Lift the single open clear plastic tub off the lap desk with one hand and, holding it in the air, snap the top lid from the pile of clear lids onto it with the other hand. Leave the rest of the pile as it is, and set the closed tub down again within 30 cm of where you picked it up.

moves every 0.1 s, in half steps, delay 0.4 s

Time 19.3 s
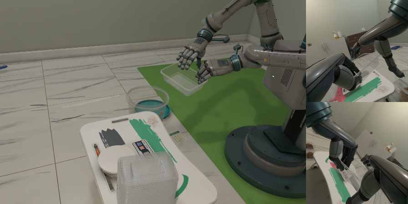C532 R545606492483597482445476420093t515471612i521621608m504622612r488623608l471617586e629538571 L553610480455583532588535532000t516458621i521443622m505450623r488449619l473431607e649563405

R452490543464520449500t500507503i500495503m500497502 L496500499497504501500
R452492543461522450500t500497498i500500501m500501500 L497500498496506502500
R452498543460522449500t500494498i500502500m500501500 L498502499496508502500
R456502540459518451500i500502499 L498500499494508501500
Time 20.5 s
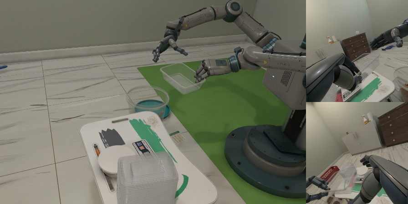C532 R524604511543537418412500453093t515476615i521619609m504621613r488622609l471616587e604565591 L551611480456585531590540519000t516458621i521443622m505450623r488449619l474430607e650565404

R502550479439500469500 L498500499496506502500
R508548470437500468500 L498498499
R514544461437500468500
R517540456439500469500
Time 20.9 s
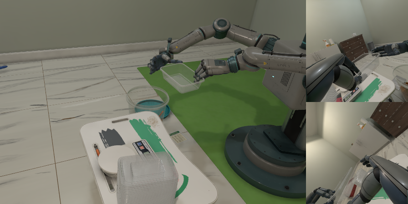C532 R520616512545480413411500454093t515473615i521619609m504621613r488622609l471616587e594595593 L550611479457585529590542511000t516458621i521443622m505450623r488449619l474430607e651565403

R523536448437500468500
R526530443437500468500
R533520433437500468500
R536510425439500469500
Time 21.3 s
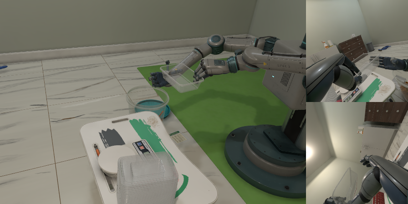C532 R522624506535434433411500454093t515473615i521619609m504621613r488622609l471616587e591615586 L550610479457585529590543509000t516458621i521443622m505450623r488449619l474430607e651565403

R535500430446500473500 Lt499490496l499500500
R535496434452500475500e515542428
R526496450465500481500
R517496468479500488500
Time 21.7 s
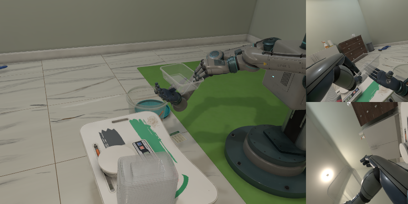C532 R528627494515405471411500454093t515473615i521619609m504621613r488622609l471616587e593633573 L550611479457585529590543509000t516458621i521443622m505450623r488449619l474430607e651565403

R507498483489500495500
L500500500
hold
hold
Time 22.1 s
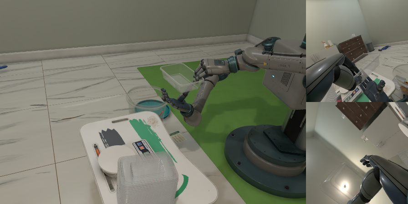C532 R533626484501400498411500454093t515473615i521619609m504621613r488622609l471616587e596640561 L550611479457585529590543509000t516458621i521443622m505450623r488449619l473430607e651565403

R502494497500498500500t500506502i500495504m500495504r500494504l501493506 L500500500498500499500
R502488494 L500500500496500499500
R501478491500496500500t500506502i500494504m500495504r500495504l500498502
R502472489i500496503m500496503r500496503l500498502 L500500500497500501500
R503468488500496500500t500502501 L500500500498500499500
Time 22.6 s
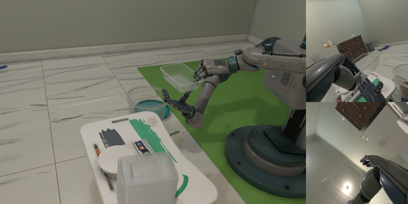C532 R533626484500400500411500454093t515473615i521619609m504621613r488622609l471616587e596640559 L550611479457585529590543509000t516458621i521443622m505450623r488449619l473430607e651565403

R501468491t500502501m500498501
R501474496t500501500i500498501m500498501
R501478498i500499500m500499500
R500484500t500501500 Ll501500500
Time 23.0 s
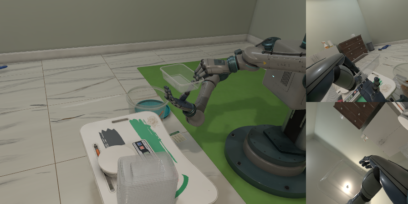C532 R534621481500400500412500452093t515480617i521612614m504614618r488614614l472610592e595638560 L550611479457586527590543508000t516458621i521443622m505450623r488449619l473430607e650564404

R500490500i500501499m500501499
hold
hold
hold
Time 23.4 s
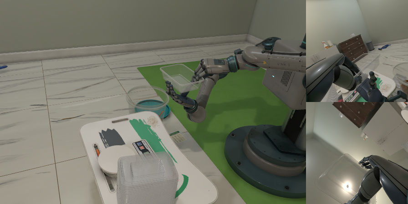C532 R534615480500400500413500451093t515482618i521611615m504612619r488613615l472609593e594635562 L550611479457586527590542508000t516458621i521443622m505450623r488449619l473430607e650564404

Rt500505503i500495503m500496503r500494503l500495504
R500500500
Ri500495503m500495503r500495503l500495503
Ri500495503m500494503r500496502l500494504
Ri501500500m500494502r500496502l500496503
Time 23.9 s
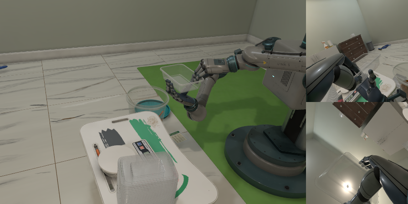C532 R534615480500400500413500451093t515483618i521611615m504613619r488612616l472608594e594635562 L550611479457586527590542508000t516458621i521443622m505450623r488449619l474430607e650564404

Rt500499499i500500499m500495501r500501500
Rm500495500l500503498 Lt500488495
Rt500502500i500497501m500499500r500499500l500501500 Lt500486494i499506498m500505497l500501500
Rt500510503i500494503m500498501r500496501 Lt500484493i499507498m500506497
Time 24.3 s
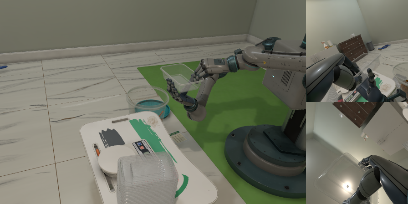C532 R534615480500400500413500451093t515486621i521607618m504605623r488606619l472601599e594635562 L550611479457586527590542508000t516458621i521444622m505451623r488449619l474430607e651564404

Rt500518504i500490504m500495502r500495502
Rt501523503i499488503m500492501r500498501l500498501 Lt500483493i500509497m500507497r500501500
Rr500497501 Lt500484493i500508497l499502500
Ri499490502m500493500l499500500 Lt499488495i500507498m500506497l499501500
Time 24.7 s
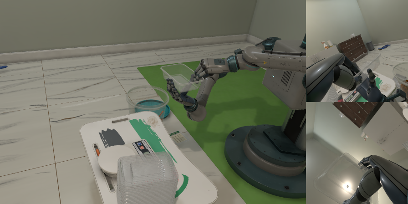C532 R534615480500400500413500451093t515487620i521606618m504604622r488607619l472603598e594635562 L550611479457586527590542508000t516458621i521444621m505451622r488449619l474430607e651564404

Rt500521503i500490503m500491501r500497501l500502499 Lt499491496i500506498m501505497
Li500507498l500501500
hold
Rt500522502m501494500l500499501
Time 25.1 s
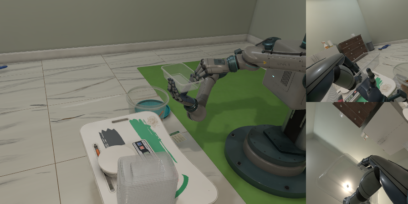C532 R534615480500400500413500451093t516493622i521601619m504602623r488603620l472601599e594635562 L550610479457586527590542508000t516457621i521442622m504451623r488450619l473431607e650564404

Lt498493498i499502500m500504498l500502500
Lt497510504i500481502m499490502r499494502l499501500
Lt499543504i501454496m498460502r497473504l498492500
Lt499568491i501434481m499434491r497442496l495470493
Lt499563483i500449477m500435481r497431482l496452478
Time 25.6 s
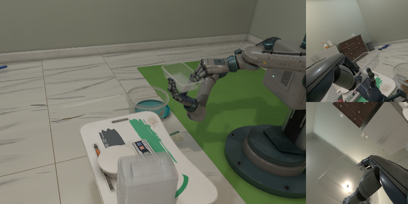C532 R534615480500400500413500451093t515491622i522601620m504600623r488602621l472602598e594635562 L550610479457586527590542508000t516458621i521442622m505450623r488450619l473432607e651564404

Lt499539482i499472480m501456478r501449479l497456471
Lt500518486m501481486r504475485l499476481
Lm501493494l501492491
Lr502495495l500496495
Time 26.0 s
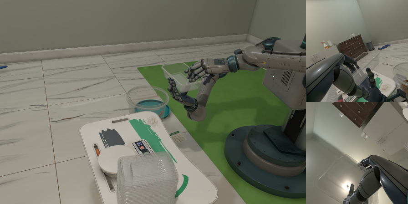C532 R534614480500400500413500451093t515491622i522601620m504600623r488602621l472601598e594635562 L550611479457586527590542508093t515519619i522379609m503388617r484395617l469403601e650564404

Li500499499l500497495
L500496500t501492506i500511510m500510509r500512510l503509510
Ri499491502l500499501 L500486500t500489509i500513510m500512510r500511510l503510511
L500474500t500488509i500513511m500512510r500512510l503510511
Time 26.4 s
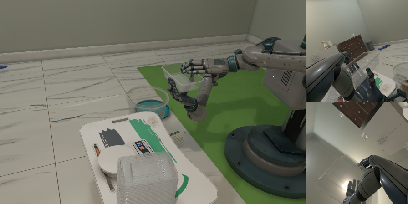C532 R534615480500400500413500451093t515491622i522601620m504600623r488602621l472601598e594635562 L550611479457586527590542508093t514537605i521370600m504369603r488370602l468378580e650564404

L498460499t500490506i500513509m500512509r500513509l501510508e511492502
L495450489500494500500t500489506i500512508m500512508r500513508l501510508e512490503
L490446476504486498500t500491504i500513507m500512507r500514506l500511508
R500498500498500499500 L480454458505478496500t500494502i500506503m500512504r500506503l500506504
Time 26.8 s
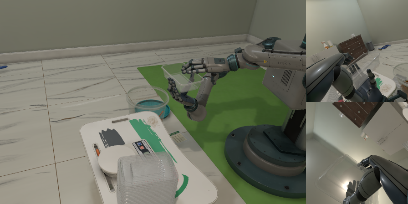C532 R534615480500400500413500451093t515491622i521601620m504600623r488602620l472601599e594635562 L550608479457586527590542508093t515527613i521382610m504380613r488380610l471387589e651563404

Rt500522502i499493502m500493501r500498501 L471470439506468494500t500496501i500505502m500505502r500503502l500504502
R502500501498500499500 L465482423509460494500t500494503i500503502m500503501r500503501l500503501
R502500501497502498500 L460490413512454493500t500492502m500502500l500502501
R503498499494502498500 L459494407510450492500t500496501l500499500
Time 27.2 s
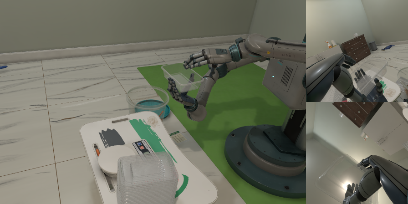C532 R534614481500400500413500451093t515491622i521600620m504601623r488602620l472601599e594635562 L548597474456586525590541518093t515515619i521396619m504395622r488395619l472398598e654560405

R504498501492502497500 L457496406510450492500t500497500i500501500
L456500408510450492500t500498500l500501500
R502500501497502498500 L456510411510452492500
L459524414509454494500l500501501
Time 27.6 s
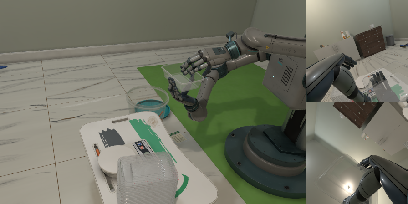C532 R534614481499400502412500452093t515491622i521601620m504600623r488603620l472600599e594636562 L541594458454587518582534545093t515508622i521399620m504398623r488398620l472401599e654558407

Rt499522502r500496501l500499501 L464538421509456494500
L465552426506460494500
L467564430506462494500
L469572431506464494500
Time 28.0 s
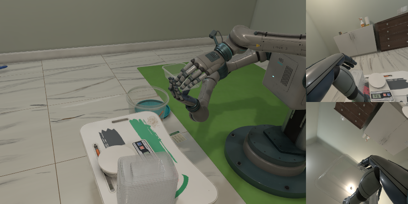C532 R535614481497400506412500453093t515491622i521601620m504600623r488603621l472600599e595637561 L530596435454589508559523577091t515506622i521400620m504399623r488398620l472401600e646556413

L470572434508464496500
L468572433508464496500
R500500500 L470570434506466494500
L470570434506466494500
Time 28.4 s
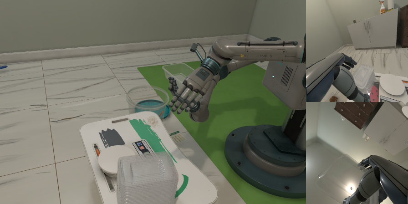C532 R535614481497400506412500453093t515490622i521601620m504600623r488601621l472600600e595637561 L523609420457590501535516592091t515506622i521400620m504399623r488398620l472401600e636560417

L470570434506464494500
L469566438505466496500
L474556446505472496500
L480544458504478498500
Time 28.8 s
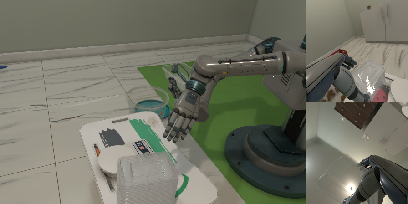C532 R535614481497400506412500453093t515490622i521601620m504600623r488601621l472600600e595637561 L517623406461592496513510599091t515506622i521400620m504399623r488398620l472401600e627567420

Rt499522502i500493502 L486528471501484498500
L492516483500490500500
hold
L499500497
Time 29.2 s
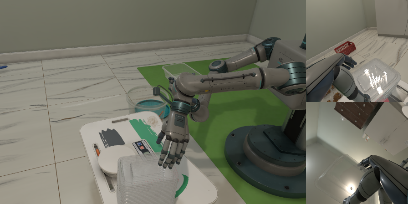C532 R535614481497400506412500453093t515490622i521601620m504600623r488601621l472600600e595637561 L511638393466594493489504599091t515506622i521400620m504399623r488398620l472401600e611587431

hold
hold
L499506502
L499512502
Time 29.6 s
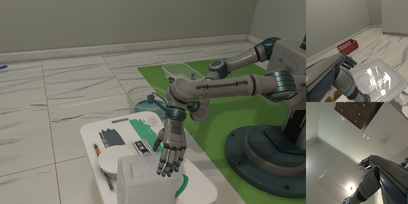C532 R535614481497400506412500453093t515490622i521601620m504600623r488601621l472600600e595637561 L510640390467594492484503599091t515506622i521400620m504399623r488398620l472401600e608593434

Rt498521502i500494502l499499501 L498520503
L498522503500502500500
L498520503
L499516502
L499508502
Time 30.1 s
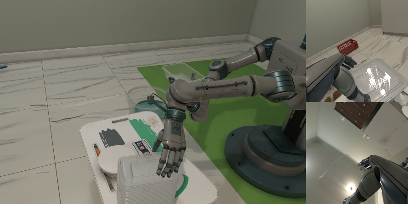C532 R535614481497400506412500453093t515490622i521601620m504600623r488601621l472600600e595637561 L510642391467594491484503599091t515506622i521400620m504399623r488398620l472401600e608594435

Rl501498501
hold
hold
L500506500
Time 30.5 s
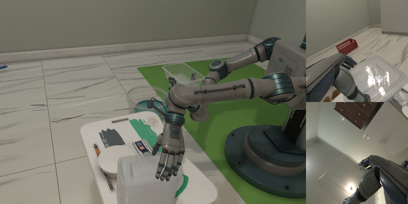C532 R535614481497400506412500453093t514490622i521601620m504600623r488601621l471599600e595637561 L509646391467594492485503599091t515506622i521400620m504399623r488398620l472401600e608596435

L500510500
L500500500
hold
hold
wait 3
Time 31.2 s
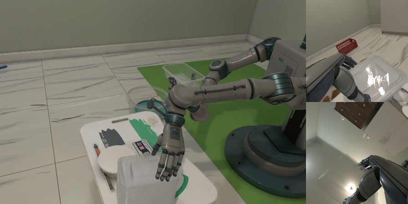C532 R535614481497400506412500453093t514490622i521601620m504600623r488601621l472598600e595637561 L509646391467594492485503599091t515506622i521400620m504399623r488398620l472401600e608596434

L499500502t499506499i500495498m500494499r500495499l500496497
Rt500521503i500495502r501497501l499498501 L499498502t499517494i500483491m500483492r500485493l500486490
L500498500t501523491i500477486m500476486r500474483l497479482
Lt500522486i500483488r500477484
Rt499521502l500501500 Lt500512490i500489490m500489491r500489490
Rr500497501l500504498 Lm500495496r500497497l499497496
Rt498521502l500501499 Lt500501498l500498498
